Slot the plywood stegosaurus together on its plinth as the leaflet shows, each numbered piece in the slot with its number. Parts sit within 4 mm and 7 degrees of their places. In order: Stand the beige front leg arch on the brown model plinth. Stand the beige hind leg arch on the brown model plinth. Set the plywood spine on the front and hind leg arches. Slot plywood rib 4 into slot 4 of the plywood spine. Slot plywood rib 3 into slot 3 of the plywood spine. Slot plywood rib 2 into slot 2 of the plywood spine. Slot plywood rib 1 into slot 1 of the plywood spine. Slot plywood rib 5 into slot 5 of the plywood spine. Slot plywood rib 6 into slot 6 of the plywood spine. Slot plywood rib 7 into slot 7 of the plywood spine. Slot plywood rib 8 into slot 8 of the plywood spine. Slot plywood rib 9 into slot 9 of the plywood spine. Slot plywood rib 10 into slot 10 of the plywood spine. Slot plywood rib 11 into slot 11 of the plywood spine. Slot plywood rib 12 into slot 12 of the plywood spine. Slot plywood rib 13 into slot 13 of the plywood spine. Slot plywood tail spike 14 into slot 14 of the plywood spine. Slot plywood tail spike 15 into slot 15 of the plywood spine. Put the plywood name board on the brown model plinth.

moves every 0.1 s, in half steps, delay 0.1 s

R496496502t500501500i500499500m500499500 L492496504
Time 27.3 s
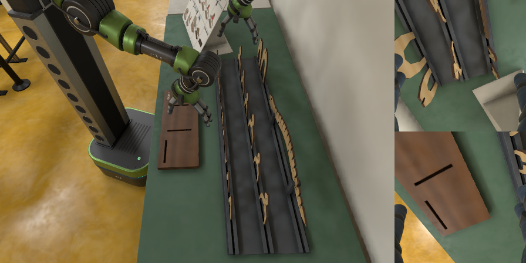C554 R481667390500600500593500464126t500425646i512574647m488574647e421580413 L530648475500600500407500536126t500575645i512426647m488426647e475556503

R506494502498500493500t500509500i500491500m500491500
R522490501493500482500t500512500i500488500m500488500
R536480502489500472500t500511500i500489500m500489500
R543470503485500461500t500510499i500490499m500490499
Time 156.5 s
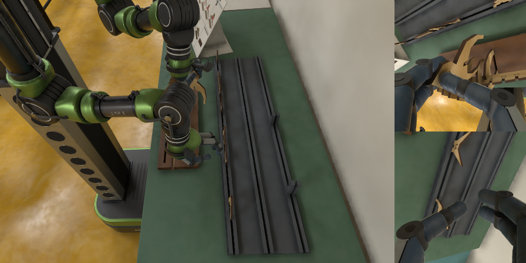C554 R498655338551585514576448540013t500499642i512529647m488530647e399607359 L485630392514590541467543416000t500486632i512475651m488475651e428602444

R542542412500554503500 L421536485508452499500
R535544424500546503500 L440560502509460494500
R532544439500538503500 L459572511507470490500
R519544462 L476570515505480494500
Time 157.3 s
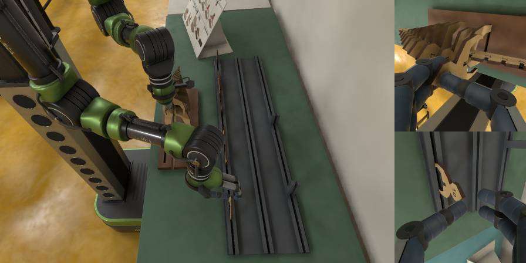C554 R509670317550586494587450505013t500499642i512529647m488530647e416607353 L468645390499587550501550413000t500486632i512475651m488475651e421604447

R496500502
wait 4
R498496503
hold
hold
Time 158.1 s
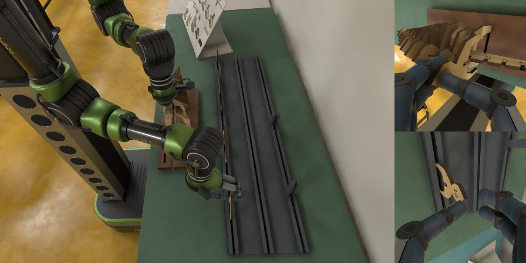C554 R508670317550586493587450505013t500499642i512529647m488530647e416607353 L468646390499587550501550413000t500486632i512475651m488475651e420604448

hold
hold
R500502503 L496504502503502500500
R500508503 L496508502506502499500
R500512503497502500500 L498512503508502499500
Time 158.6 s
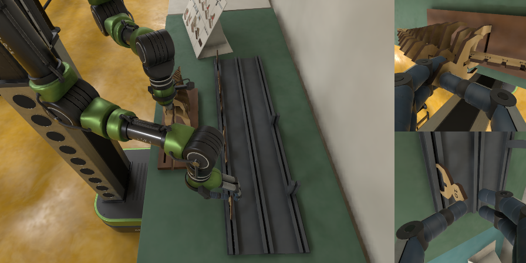C554 R508671317550586494587450505013t500499642i512529647m488530647e416607353 L468646390500586551500551414000t500486632i512475651m488475651e421604447

R499512502 L498512503
R499512502 L498512503
R498512503 L498512503
R498514503 L498512503
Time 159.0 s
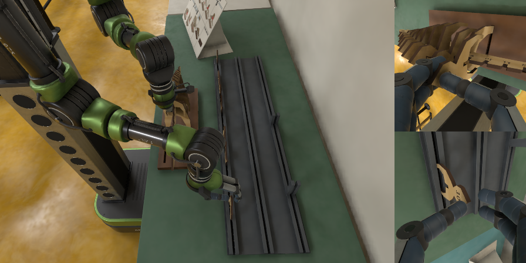C554 R509673317550586492587451505013t500499642i512529647m488530647e416607353 L468648390500585553500553415000t500486632i512475651m488475651e421604447

R498514503 L498512503
R499514502 L498512503
R499512502 L499512502
R499512502 L499512502
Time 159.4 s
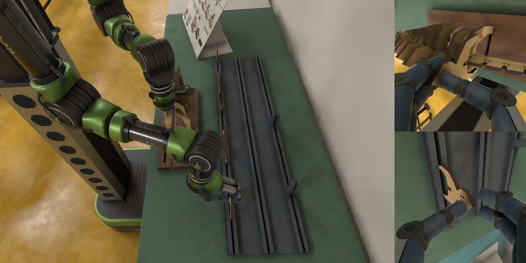C554 R509676317550586492587451505013t500499642i512529647m488530647e416607353 L468650390500585553500553415000t500486632i512475651m488475651e420604447

R499512502 L499512502
R499514502 L498512503
R496514502 L496512502t500504503
R496512502 L496512502t500507504
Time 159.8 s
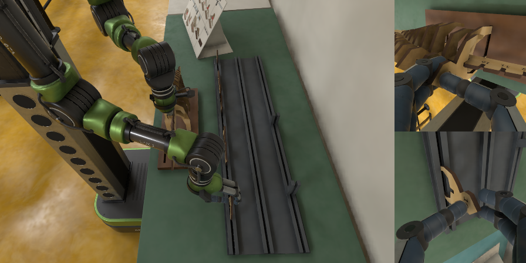C554 R509678317550586492587451505013t500499642i512529647m488530647e417607353 L468652390500585553500553415000t500486632i512475651m488475651e420604447

R499512502 L497512500t500510506
R499510502 L499510502t500508505
Lt500503503
Lt500495498
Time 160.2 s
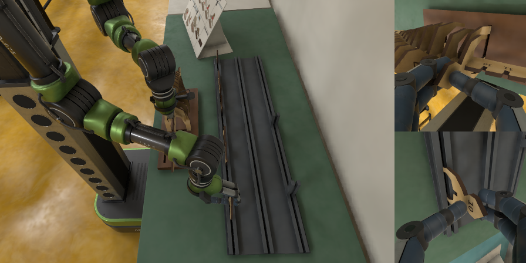C554 R509680317550586492587451505013t500499642i512529647m488530647e417607353 L468654390500585553500553415000t500497638i512481650m488482650e420604447

hold
hold
L496500505t500490494
L498500506t500485489
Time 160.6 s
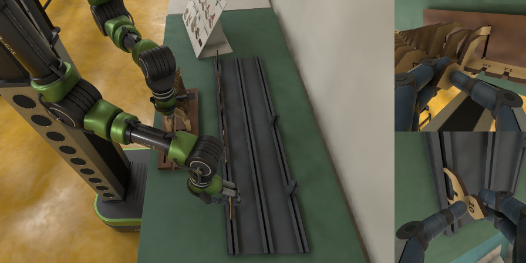C554 R509680317550586492587451505013t500499642i512529647m488530647e417607353 L468655390500585553500553415000t500496638i512481650m488481650e420604447

L498500509t500482486
L498498509t500483485
L498498509t500484485
L498498509m500512497
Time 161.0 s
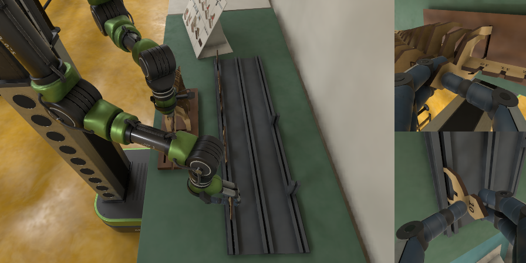C554 R509680317550586492587451505013t500499642i512529647m488530647e417607353 L468655391500585553500553415000t500487631i512476651m488476651e420605448

hold
hold
hold
hold
Lt500516512i500493498m500493498
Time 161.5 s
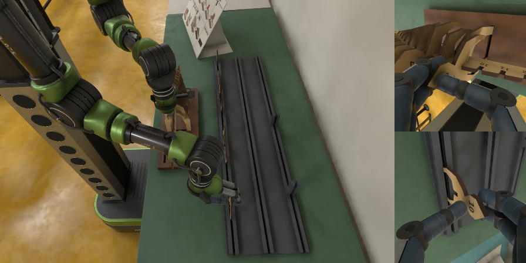C554 R509680317550586492587451505013t500499642i512529647m488530647e417607353 L468655392500585553500553415000t500484628i512475651m488475651e420605449

Lt500519513
Lt500520513i500493498m500493498
Lt500521511i500493498m500493498
Lt500506504i500501498m500500498
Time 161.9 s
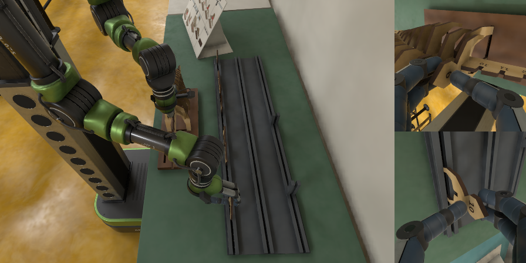C554 R509680317550586492587451505013t500499642i512529647m488530647e417607353 L468655392500585553500553415013t500500640i512469649m488470649e420605449

Lt500498500i500504498m500504498
Lt500492497
hold
hold
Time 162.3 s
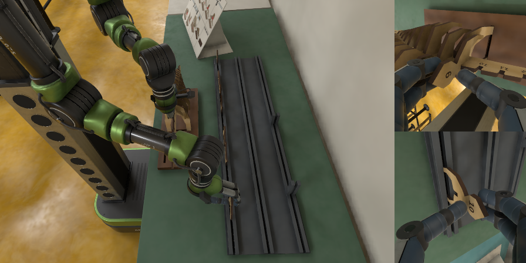C554 R509680317550586492587451505013t500499642i512529647m488530647e417607353 L468655392500585553500553415016t500504643i512471647m488471647e420605449

Lt500498499
hold
hold
L498500499
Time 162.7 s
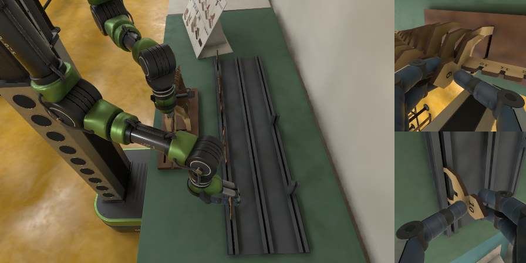C554 R509680317550586492587451505013t500499642i512529647m488530647e417607353 L468655392500585553500553415012t500501641i512472647m488472647e420605449

L498500496
L498498493
L498498493
hold
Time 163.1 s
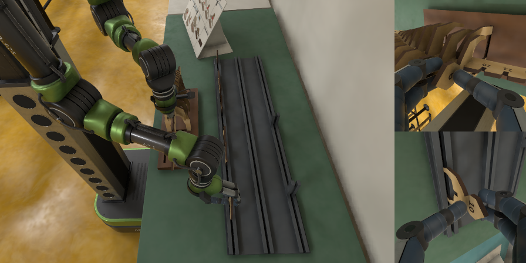C554 R509680317550586492587451505013t500499642i512529647m488530647e417607353 L468655391500585553500553415012t500500641i512472647m488472647e420605448

hold
hold
hold
Rt500511492i500493502m500491501
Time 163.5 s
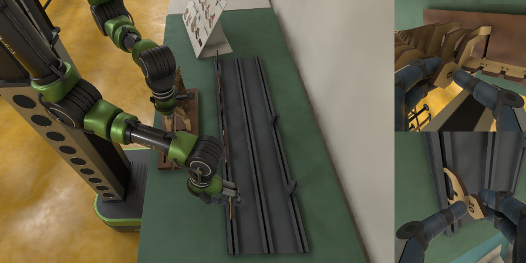C554 R509680317550586492587451505013t500499642i512529647m488530647e417607353 L468655390500585553500553415012t500500641i512472647m488472647e420604448

Rm500493502
Ri500493502m500492502
Rt500505497i500490500m500491500
Rt500505497i500489499m500489499
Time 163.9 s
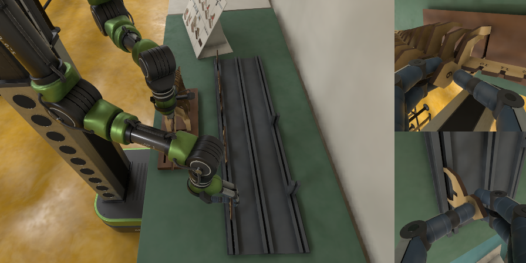C554 R509680317550586492587451505000t500509635i512524649m488524649e417607353 L468655390500585553500553415012t500500641i512472647m488472647e420604448

Rt500506497i500488499m500488499
Rt500508495i500489498m500489498
Rt500509494m500490498
Rt500510493
Rt500511491
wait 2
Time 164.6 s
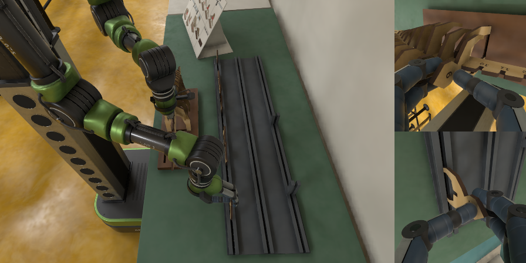C554 R509680317550586492587451505000t500510634i512523650m488523651e417607353 L468655390500585553500553415012t500500641i512472647m488472647e420604448

R499484502 L499484502
R499470502 L497466500
R499448502 L497444500
R495436504500498500500 L499432502500502500500
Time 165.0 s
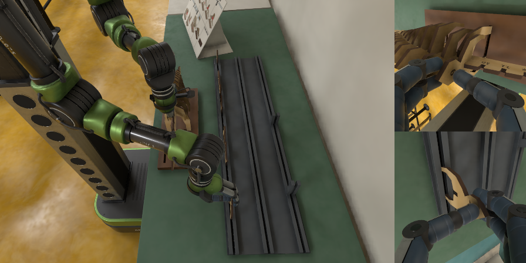C554 R509678317550586492587451505000t500512633i512523651m488523651e417607353 L468652390500585553500553415012t500500641i512472647m488472647e420604447

R486428515500490500500 L509438512502516501500
R475430526502480501500 L521454526504532501500
R464434540502468501500 L532474540508548503500
R457438550502460501500 L542490550509558504500
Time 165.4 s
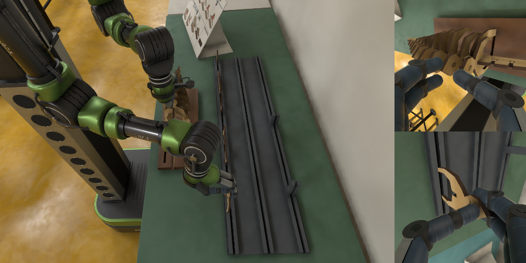C554 R506667320550587496586451511000t500512632i512524651m488524651e414607354 L470642392506584554491554416012t500500641i512472647m488472647e421604447

R449444560502452501500 L549504558509566504500
R443446565503448502500 L553514563509572504500
R441450568503446502500 L556522565509574504500
R438450571503446502500 L556528568509574504500
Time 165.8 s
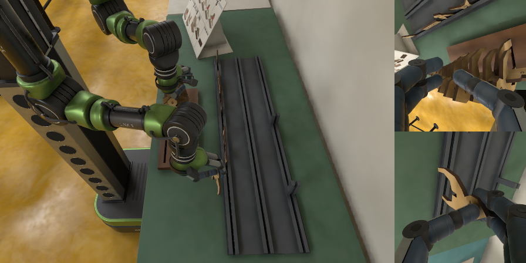C554 R498657329548587510581451533000t500512632i512524651m488524651e405607357 L479643402524582552460557428012t500500641i512472647m488472647e420605450

R439454574503444502500 L555532570508572506500
R437454575503444502500 L552536570508574506500
R439458577502442501500 L549538570508574506500
R439458577502442501500 L547540571510574507500
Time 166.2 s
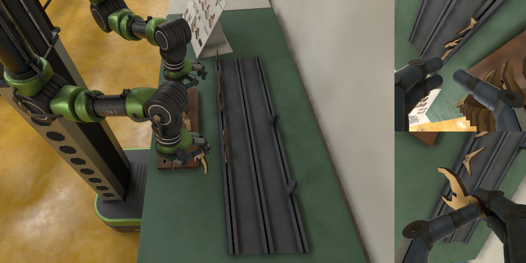C554 R487649343540587528565452559000t500512632i512524651m488524651e394606360 L490649414543581540430558458012t500500641i512472647m488472647e417607458

R441462578502442501500 L542540570510574507500
R442464579502444501500 L539540570508574509500
R445468582503444502500 L538542569510572510500
R450470582503444502500 L536542568509572512500
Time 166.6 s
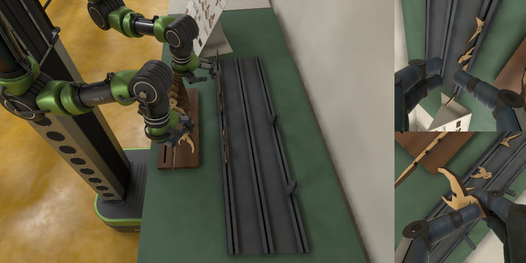C554 R478644355530588538546452575000t500512632i512524651m488524651e387605360 L497655424552582526418556489012t500500641i512472647m488472647e414607462

R456476584502444501500 L533544565509572512500
R461484584501444498500 L531544564509574512500
R470496585502446497500 L529544560510572513500
R478506581504450495500 L526546558510570513500
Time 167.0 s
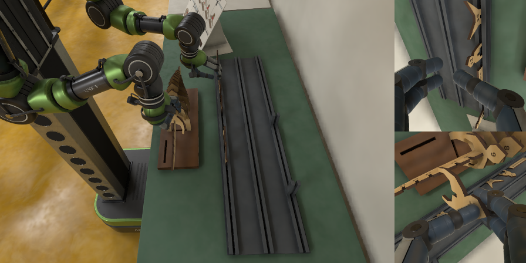C554 R471640369516588546520452585000t500512632i512524651m488524651e382604357 L503663435553584507417550526012t500500641i512472647m488472647e411607465

R486518575502458494500 L522546550509564512500
R490526566502466494500 L518546542507554510500
R495534546502478494500 L511546526505536506500
R497538528502488497500 L505544514
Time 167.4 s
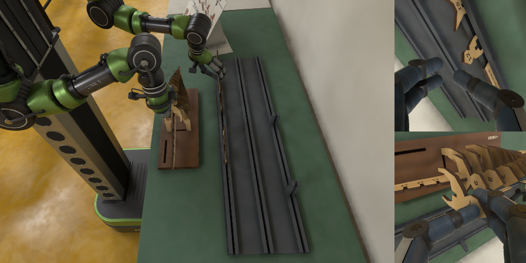C554 R468643381507587549498451587000t500512632i512524651m488524651e382604352 L507671442547588493429543556012t500500641i512472647m488472647e412607465

R496530512 L499532504
hold
hold
hold
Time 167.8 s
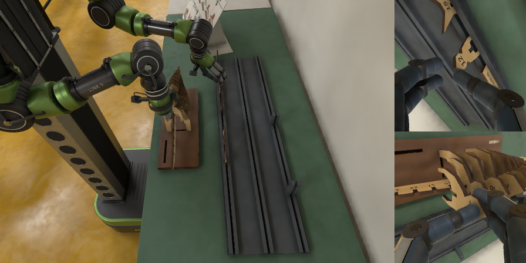C554 R468648383506586550495450587000t500512632i512524651m488524651e381603350 L507676443546588492431541560012t500500641i512472647m488472647e413607465

hold
L500498500
hold
R500500500
L500498497
R498500499
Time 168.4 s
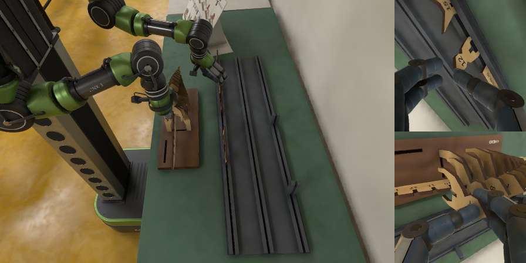C554 R468648383506586550495450587000t500512632i512524651m488524651e381603350 L507676443546588492431541559012t500500641i512472647m488472647e413607465

hold
hold
hold
R497500500503500500500
R496506502507500498500
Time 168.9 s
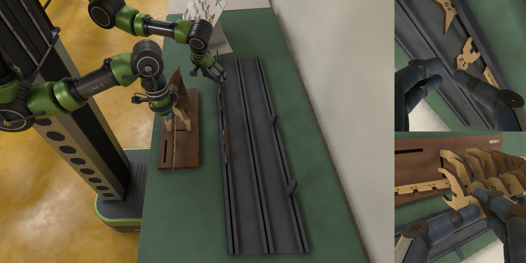C554 R468648383506586550495450586000t500512632i512524651m488524651e381603350 L507676443546588492431541559012t500500641i512472647m488472647e413607465

R498510503511500498500
R498514503511500498500
R496514502
R497514500
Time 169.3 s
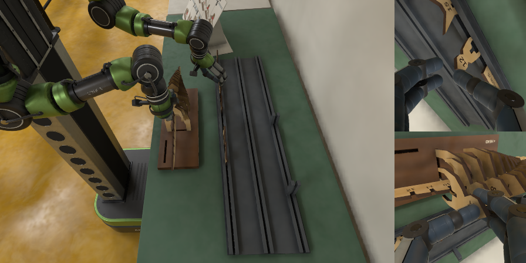C554 R468650384507583555495445584000t500512632i512524651m488524651e380603351 L507676443546588492431541559012t500500641i512472647m488472647e413607465

R497514500
R497514500
R497514500
R497512500
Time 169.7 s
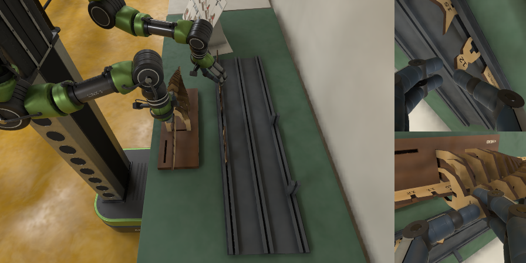C554 R468652384507583556495445583000t500512632i512524651m488524651e379603351 L507676443546588492431541559012t500500641i512472647m488472647e413607465

R497512500
R497514500
R497514500
R497514500
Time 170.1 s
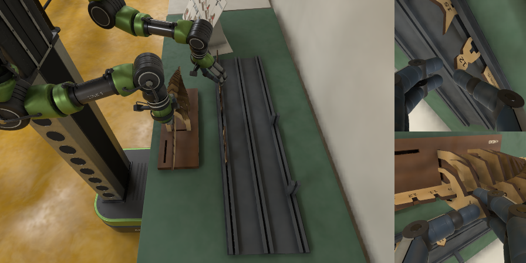C554 R468655384507583556495445583000t500512632i512524651m488524651e379603351 L507676443546588492431541559012t500500641i512472647m488472647e413607465

R497514500
R497512500
hold
hold
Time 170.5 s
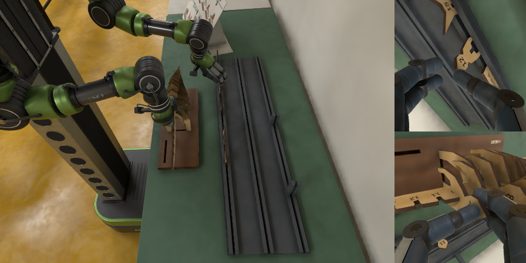C554 R468657384507583556495445583000t500512632i512524651m488524651e378603351 L507676443546588492431541559012t500500641i512472647m488472647e413607465

hold
Rt500498502i500493498m500494498
Rt500485510i500509500m500510500
Rt500479512i500512500m500512500
Rt500479511i500512500m500513500
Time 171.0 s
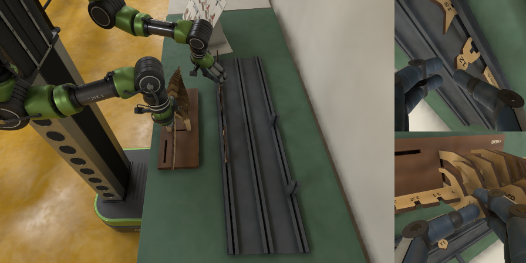C554 R468657384507583556494445583000t500510634i512524650m488524651e378603351 L507676443546588492431541559012t500500641i512472647m488472647e413607465

Rt500492505i500505499m500505499
Rt500505499i500499498m500499498
Rt500510496
Ri500498498m500498498
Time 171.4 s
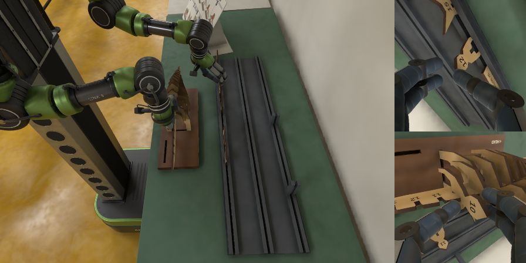C554 R468657384507583556495445583023t500493644i512533650m488534650e378603351 L507676443546588492431541559012t500500641i512472647m488472647e413607465

Rt500505497i500499498m500498498
Rm500499498
hold
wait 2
R498484499
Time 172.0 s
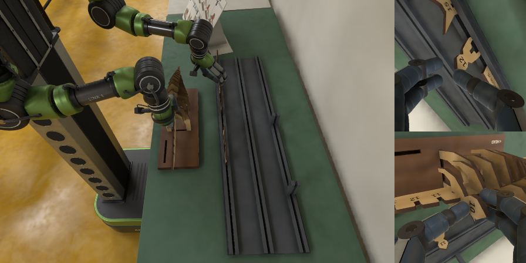C554 R468657384507583556495445583012t500502640i512531647m488531647e378603351 L507676443546588492431541559012t500500641i512472647m488472647e413607465

R498466499
R498444499
R500432500
R516444499498512499500
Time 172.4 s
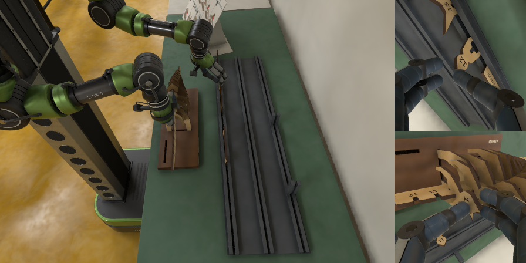C554 R468651383507583555495445583012t500502640i512531647m488531647e379603351 L507676443546588492431541559012t500500641i512472647m488472647e413607465

R533466500494526498500
R553494500491540498500
R569514502490552497500
R580532503488560496500
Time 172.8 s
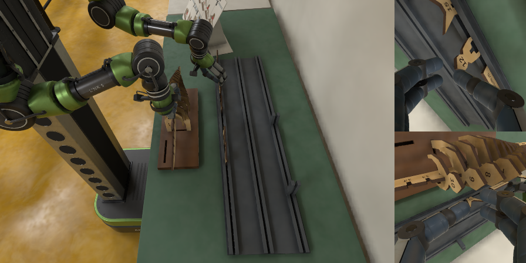C554 R473646383514584552504447585012t500502640i512531647m488531647e383604351 L507676443546588492431541559012t500500641i512472647m488472647e413607465

R588544504488564496500
R592554502486566495500
R592560502486568495500
R589564502486566495500
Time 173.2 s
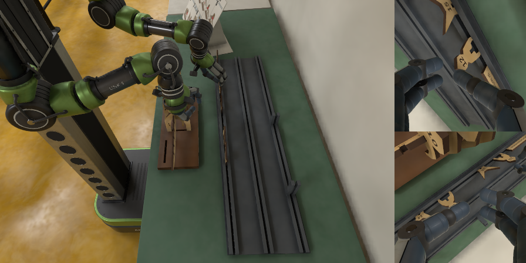C554 R490654384534587536536453580012t500502640i512531647m488531647e397607353 L507676443546588492431541559012t500500641i512472647m488472647e413607465

R585564504486564495500
R573564503488556496500
R560562503490546497500
R539556502494530498500
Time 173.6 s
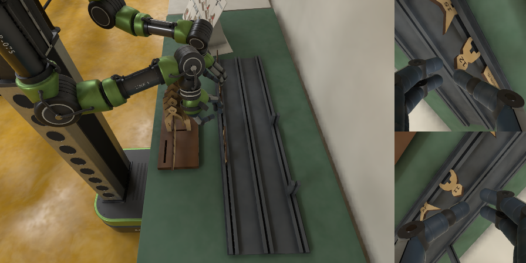C554 R504665384545588515561457566012t500502640i512531647m488531647e410607358 L507676443546588492431541559012t500500641i512472647m488472647e413607465

R519548502
R503532500 L497498500
R497516500
hold
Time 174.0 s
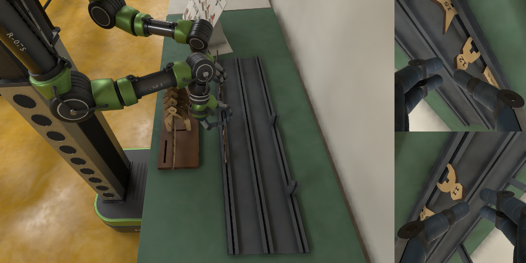C554 R508672384547588509567458561012t500502640i512531647m488531647e413607359 L507676443546588492431541559012t500500641i512472647m488472647e413607465

hold
hold
R500506500
R500514500
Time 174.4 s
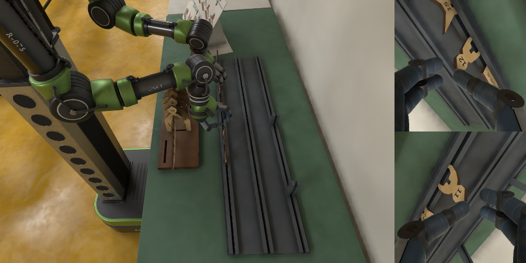C554 R508673384547588509567458561012t500502640i512531647m488531647e413607359 L507676443546588492431541559012t500500641i512472647m488472647e413607465

R500532500
R498546499
R500548500
R498542499
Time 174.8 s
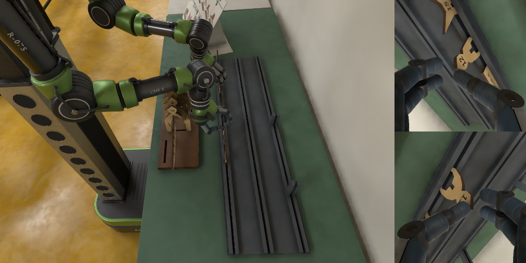C554 R508679384547588509567458561012t500502640i512531647m488531647e414607359 L507676443546588492431541559012t500500641i512472647m488472647e413607465

R497528500
R497514500
hold
hold
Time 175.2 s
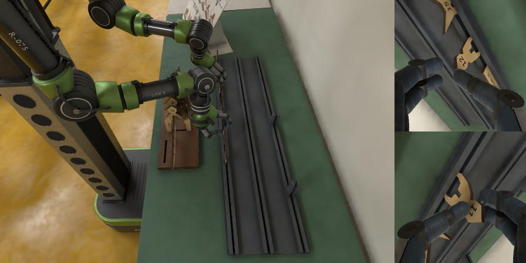C554 R508683384547588509567458561012t500502640i512531647m488531647e415607360 L507676443546588492431541559012t500500641i512472647m488472647e413607465

hold
Rt500508494i500502500m500491501
Rm500493502
Rm500493502
Rm500491500
Rm500489499
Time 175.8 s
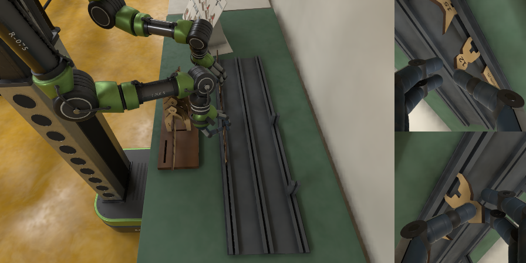C554 R508684384547588509567458561002t500509634i512532647m488525649e415607360 L507676443546588492431541559012t500500641i512472647m488472647e413607465

Rm500488499
Rt500502499m500488498
Rt500503499m500488498
Rt500505498
Rt500506497
Rt500507497
hold
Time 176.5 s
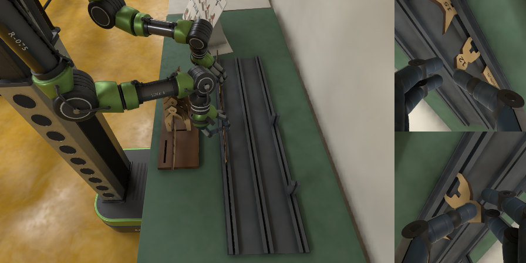C554 R508683384547588509567458561000t500510635i512533647m488521650e415607360 L507676443546588492431541559012t500500641i512472647m488472647e413607465

hold
hold
R500486500
R500470500
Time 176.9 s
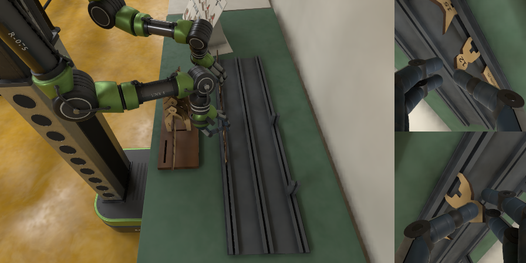C554 R508683384547588509567458561000t500511635i512533647m488522651e415607360 L507676443546588492431541559012t500500641i512472647m488472647e413607465

R500450500
R497434500500498500500
R486424495502486501500
R473418489500468503500
